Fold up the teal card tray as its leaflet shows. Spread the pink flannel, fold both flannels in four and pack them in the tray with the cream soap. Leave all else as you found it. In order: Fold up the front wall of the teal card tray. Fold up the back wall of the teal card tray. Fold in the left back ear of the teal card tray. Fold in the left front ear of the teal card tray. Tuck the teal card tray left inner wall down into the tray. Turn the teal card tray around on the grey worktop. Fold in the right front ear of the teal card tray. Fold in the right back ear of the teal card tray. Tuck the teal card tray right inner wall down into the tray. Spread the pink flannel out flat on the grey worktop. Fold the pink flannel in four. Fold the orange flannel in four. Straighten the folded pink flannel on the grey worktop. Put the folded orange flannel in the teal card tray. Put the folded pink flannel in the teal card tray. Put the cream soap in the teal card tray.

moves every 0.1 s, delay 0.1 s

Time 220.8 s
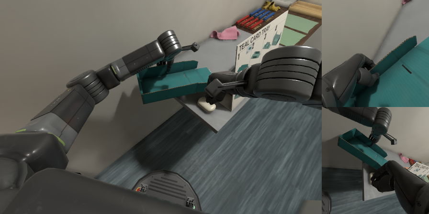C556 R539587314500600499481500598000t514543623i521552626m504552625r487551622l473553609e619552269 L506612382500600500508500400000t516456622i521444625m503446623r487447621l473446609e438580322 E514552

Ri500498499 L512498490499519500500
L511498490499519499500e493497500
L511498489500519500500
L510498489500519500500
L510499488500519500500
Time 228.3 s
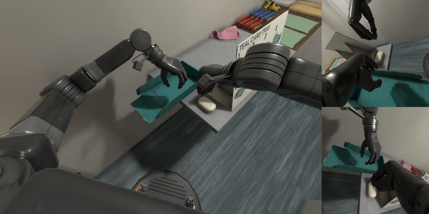C556 R534591329498600506470493595000t514543624i522552626m504552625r487551622l473553609e616557273 L511606350515599498403515519035t515478624i521428625m504428625r488427622l472426609e420581317 E514552

R488516545506491502500 L484498496498484496500
R488517545505492502500 L483498497499484495500
R488518546505492502500 L483498496500485494500
R489519545505492502500 L482498496502486493500
R491520544505492502500 L481498496502486493500
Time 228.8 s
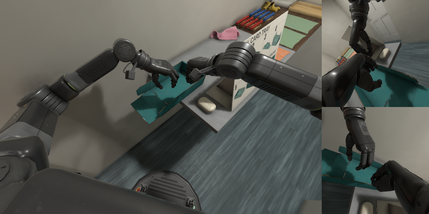C556 R528600351493599514457485589000t514543624i522552626m504552625r487551622l473553609e609563279 L503606349523597503403524493036t515479624i521428625m504427625r488427622l472425609e406583310 E514552

R493523540504492502500 L480498495502486493500
R494528537504492503500 L479498495502485492500
R496534531504492503500e482515509 L478498496503485492500
R498539526504492502500 L478498497503485492500
R500537518503494501500 L479498499502486493500
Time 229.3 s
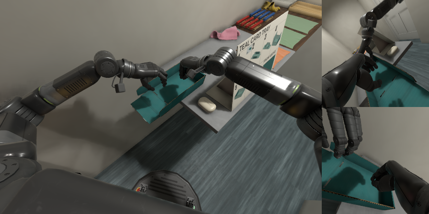C556 R525614370488598518446478581000t514543624i522552626m504552625r487551622l473553609e599570285 L493605347534593514412536471036t515479624i521428625m504427625r488427622l472425609e391583297 E514552

R501532510502497501500 L480499501502486493500
R501526504 L481499504502486493500
R501520501 L483499507503486492500
R501516500 L482500513504487492500
R501513500 L481503518505488492500
